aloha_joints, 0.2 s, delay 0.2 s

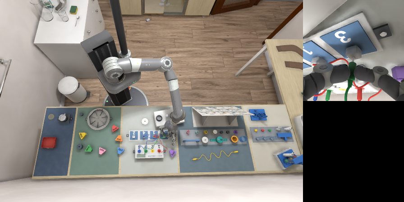R joints -74 102 -71 93 56 59 -47, 611 100 831, 21 -53 -82, 91 40 -3, 5, tips 0 -17 159, 30 94 176, 0 11 161, -30 95 176. Torso joints 899. Base. Camera 673 -141 2279, -25 21 -94, 57 82 3
[-1.300, 1.783, -1.233, 1.615, 0.971, 1.036, -0.813, 0.03, 0.000, -0.017, 0.159, 0.030, 0.094, 0.176, 0.000, 0.011, 0.161, -0.030, 0.095, 0.176, 0.899, 0.000, 0.000, 0.000]

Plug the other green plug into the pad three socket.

[-1.295, 1.778, -1.221, 1.610, 0.965, 1.022, -0.801, 0.00, 0.000, -0.006, 0.153, 0.030, 0.095, 0.176, 0.000, -0.009, 0.146, -0.030, 0.094, 0.177, 0.899, 0.000, 0.000, 0.000]
